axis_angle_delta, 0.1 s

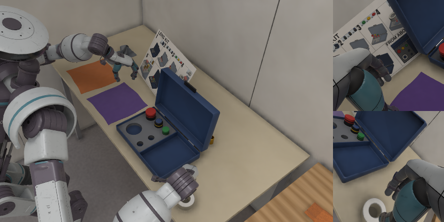R 413 -595 137, 0 1 -100, 90 43 0, 40, tips 21 28 153, 30 88 154, 6 88 155. L 615 105 149, 1 1 -100, -93 36 0, 60, tips 21 -17 154, 30 -98 154, 6 -98 155. Base. Camera -86 -1047 1263, 46 53 -72, 77 -64 2

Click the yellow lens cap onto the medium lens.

right position: 0.0 0.0 0.0; rotation: -0.59 0.80 0.05 0.1; gripper: 4.0; thumb: 0.0 0.0 0.0; index: 0.0 -0.1 0.0
left position: 0.9 4.1 0.3; rotation: 0.06 0.52 -0.85 0.6; gripper: 6.0; thumb: 0.0 0.0 0.0; index: 0.0 0.0 0.0; middle: 0.0 0.0 0.0
base: 0.0 0.0 0.0
